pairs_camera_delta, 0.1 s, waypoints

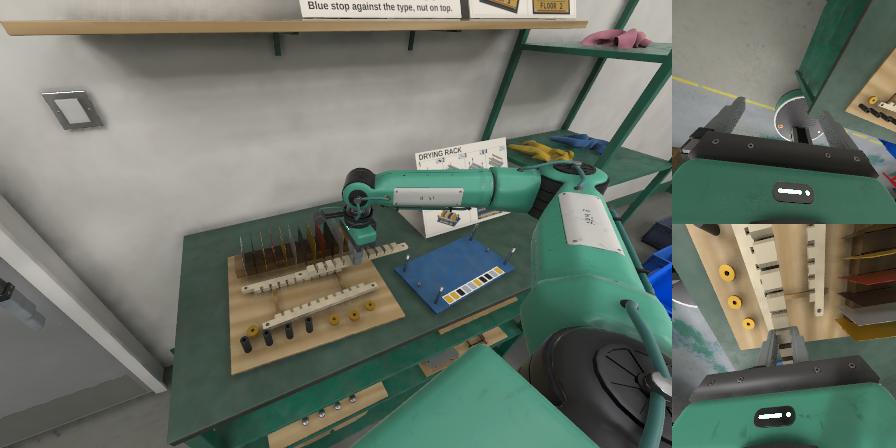R 50 87 687, -1 78 62, -36 -58 73, 20. L -508 166 368, 0 78 62, 85 -33 41, 110. Base. Head -32 38. Camera 623, 0 -78 -62

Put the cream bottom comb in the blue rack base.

R: position x=+31 y=-7 z=+3 rotation rx=-0.2 ry=+1.4 rz=+0.8 grip=-11 | L: position x=+0 y=+0 z=+0 rotation rx=+0.0 ry=+0.0 rz=+0.0 | base forward=+0 left=+0 turn_left=+0.0 | head pan=+0.9 tilt=+0.0
